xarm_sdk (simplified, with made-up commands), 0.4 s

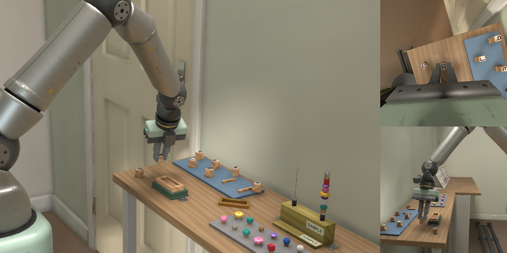R 564 204 64, 8 38 -92, 98 -20 0, 15. Camera -218 -1070 622, 54 78 -30, 83 -56 3
arm.set_servo_cartesian([564.1, 204.2, 63.9, 179.8, -22.9, 78.7])
arm.set_gripper_position(115)

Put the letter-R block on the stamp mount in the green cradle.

arm.set_servo_cartesian([548.9, 150.6, 86.1, 179.9, -22.4, 46.3])
arm.set_gripper_position(77)
